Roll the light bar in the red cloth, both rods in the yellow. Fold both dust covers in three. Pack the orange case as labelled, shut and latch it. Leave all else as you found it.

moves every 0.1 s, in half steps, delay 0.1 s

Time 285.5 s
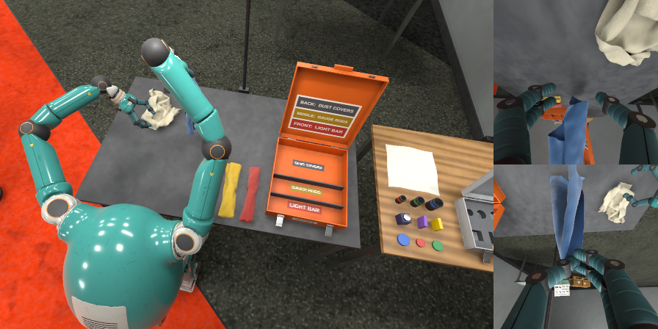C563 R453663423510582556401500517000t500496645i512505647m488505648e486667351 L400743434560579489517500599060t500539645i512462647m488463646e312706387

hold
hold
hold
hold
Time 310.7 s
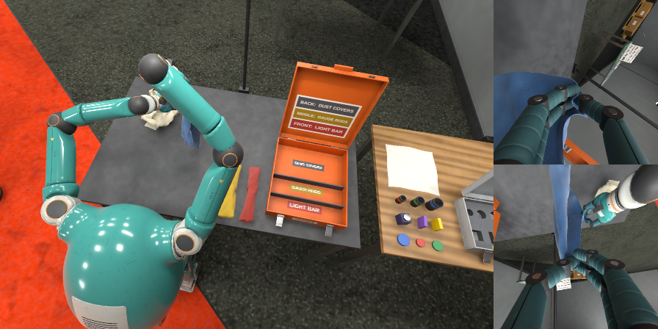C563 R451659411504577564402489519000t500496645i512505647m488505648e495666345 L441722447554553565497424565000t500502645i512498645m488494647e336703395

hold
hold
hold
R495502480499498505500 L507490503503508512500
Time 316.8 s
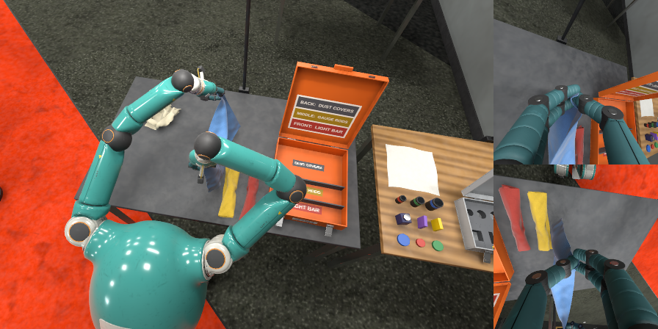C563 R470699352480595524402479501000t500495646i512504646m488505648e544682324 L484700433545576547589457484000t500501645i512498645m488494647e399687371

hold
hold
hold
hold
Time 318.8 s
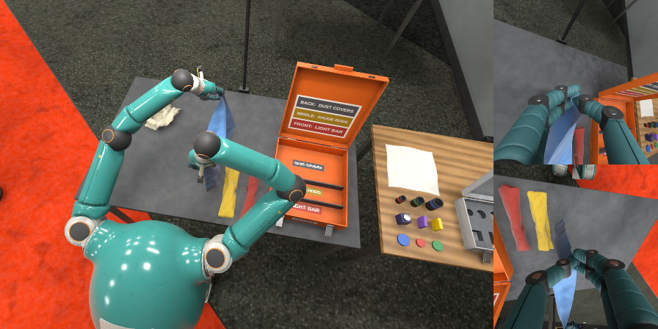C563 R470699353480595524402480501000t500495646i512504646m488505648e544682324 L484700433545576547589457484000t500501645i512498645m488494647e399687371

hold
hold
hold
hold
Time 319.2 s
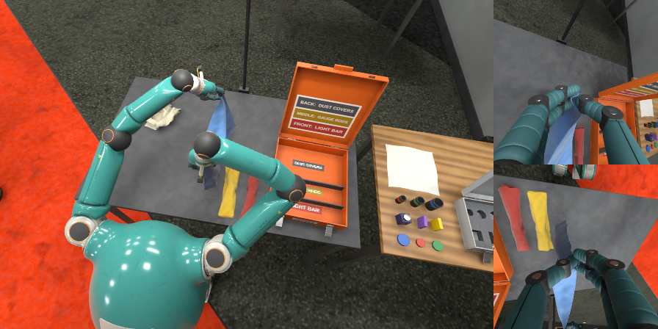C563 R470699353480595524402480501000t500495646i512504646m488505648e544682324 L484700433545576547589457484000t500501645i512498645m488494647e399687371

hold
hold
hold
hold
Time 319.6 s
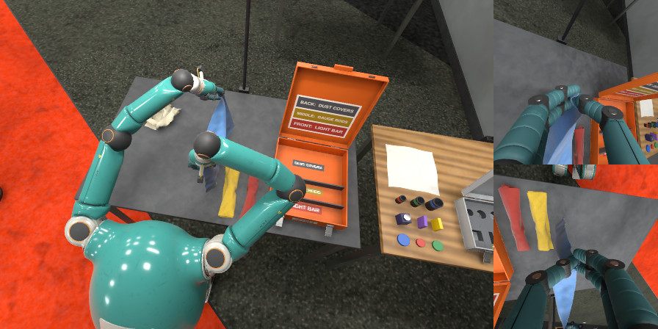C563 R470699353480595524402480501000t500495646i512504646m488505648e544682324 L484700433545576547589457484000t500501645i512498645m488494647e399687371

hold
hold
hold
hold
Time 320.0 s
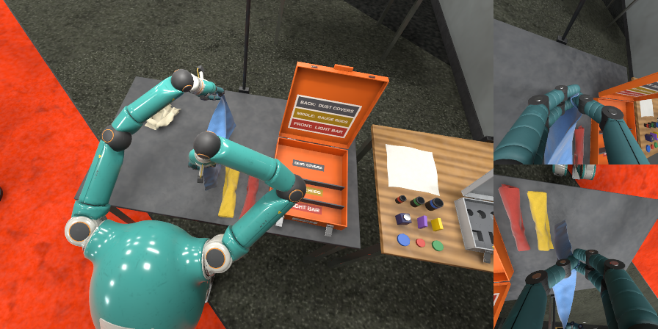C563 R470699353480595524402480501000t500495646i512504646m488505648e544682324 L483700433545576547589457484000t500501645i512498645m488494647e399687371

hold
hold
hold
hold
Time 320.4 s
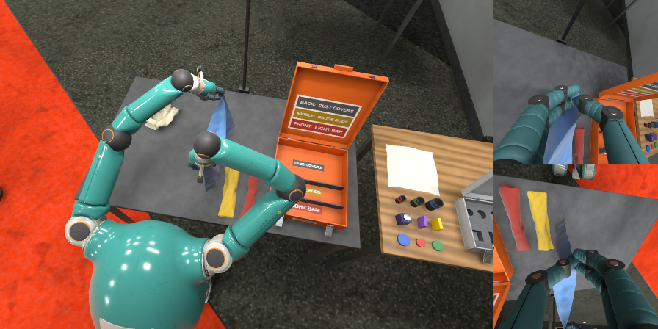C563 R470699353480595524402480501000t500495646i512504646m488505648e544682324 L483700433545576547589457484000t500501645i512498645m488494647e399687371

R488512500498498497500 L489512502499504503500
R478524502496496493500 L477522505499508505500
R472528503498496492500 L472528508497510507500
R472528503498496492500 L472528508495510508500
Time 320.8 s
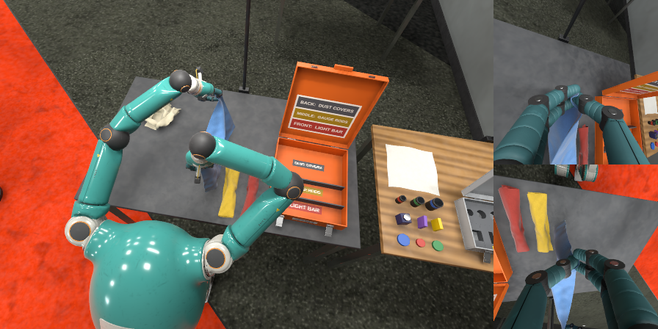C563 R467703353483596522402483499000t500495646i512504646m488505648e542682326 L480703434545577545589459482000t500501645i512498645m488494647e396688372

R473528502498496492500 L474530504495510508500
R473530502496496493500 L473528505497510507500
R472530503496496493500 L471530506497508507500
R470532504498496492500 L469532507497508507500
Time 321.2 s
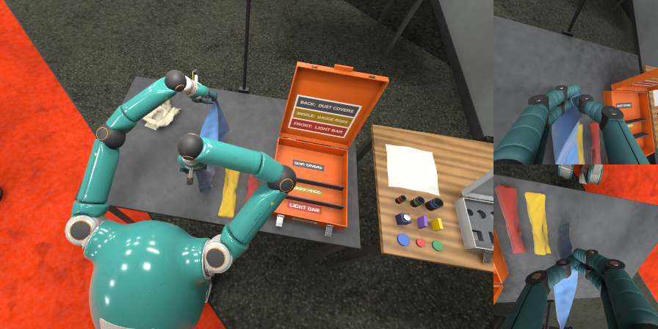C563 R461709353488597520401488497000t500495646i512504646m488505648e537682332 L475709435544581540590463476000t500501645i512498646m488494647e391691375

R468532505498496492500 L471534506497508507500
R468534505497496495500 L469534507496510505500
R468532505497496495500 L469532507496510505500
R468534505499496494500e469498521 L469534507496508505500
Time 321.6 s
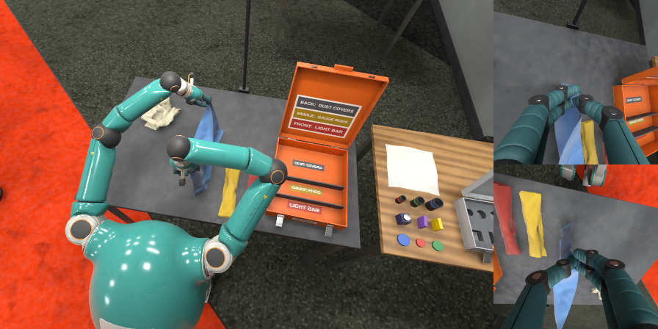C563 R454716354492598517400493494000t500495646i512504646m488505648e531682338 L468716436543583535590466472000t500501645i512498645m488494647e385695377

R468534505499496494500e466498521 L470532504496508505500
R468532505496496493500e465502523 L468532505497508507500
R468532505496496493500e463506524 L469534507497508507500
R469534507499496494500e464506522 L469536507496510505500
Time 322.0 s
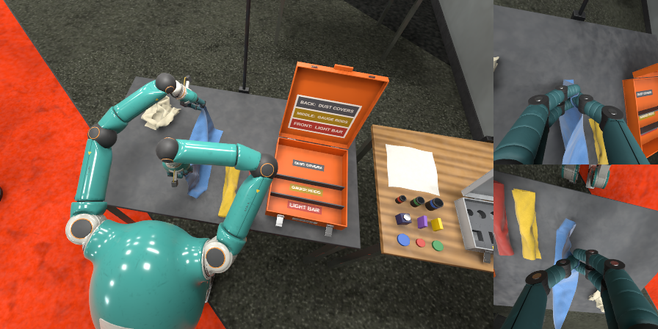C563 R447723355497599515400499491000t500495646i512504646m488505648e523682343 L461723437541586530589469467000t500501645i512498645m488494647e380698379

R471536506499496494500 L471536506496510505500
R470536504499496494500 L471534506498508504500
R470536504499496494500 L473536505498508504500
R470536504499498494500 L471538506498506504500
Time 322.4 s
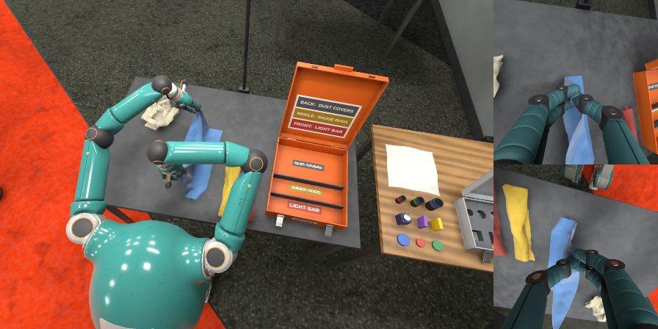C563 R441731356502599514401503488000t500495646i512504646m488505648e515684347 L455731439540588526588471462000t500501645i512498645m488494647e375702381

R471536506500498496500 L471538506498508504500
R470538504500496496500 L471538506498508504500
R470538504499496494500 L471536506498508504500
R470536504499496494500 L473536505498508504500
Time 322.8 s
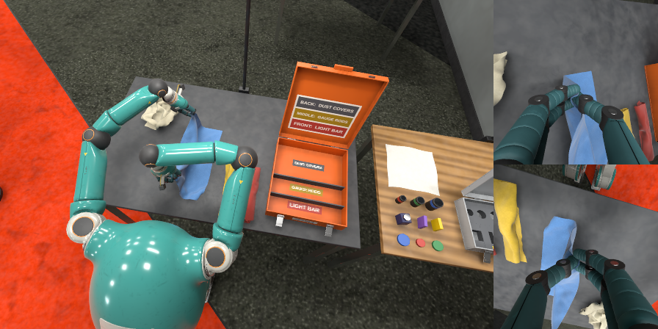C563 R435739357506599513401508486000t500495646i512504646m488505648e507686352 L449739440539589522586472458000t500501645i512498645m488494647e370707382

R471536506499498494500 L471536506498508504500
R473538505499498494500e460508510 L473538505498508504500
R471538506500496493500 L473538505499508505500
R470536504500496493500 L471538506499506505500
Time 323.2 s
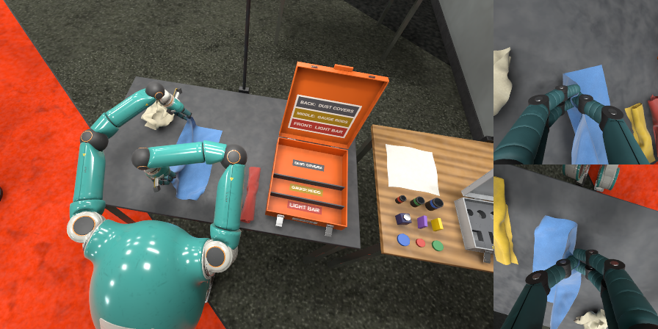C563 R428748359511599512402513483000t500496645i512504646m488505648e496690355 L442748441538591518584474453000t500501645i512498645m488494647e365712382

R470536504499498494500 L471536506498506504500
R471536506500500496500 L471536506498506504500
R471536506500500496500 L471536506498506504500
R470536504500500496500 L471536506498506504500
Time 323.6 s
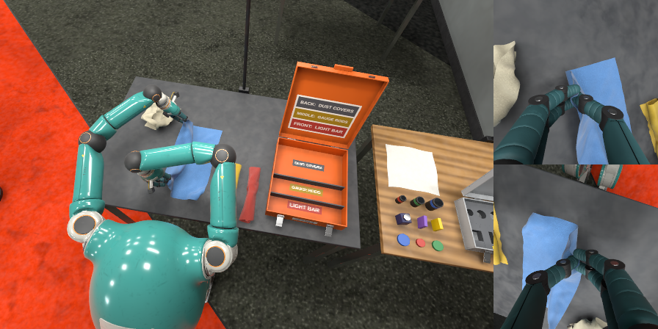C563 R422755360515598512403517483000t500496645i512505646m488505648e489692357 L437755442536592515583476450000t500501645i512498645m488494647e362715382

R470536504500500496500 L471536506499506503500
R468536505500500496500 L471536506499506503500
R469536507499500494500 L470536504498506504500
R470536504 L468536505498506504500
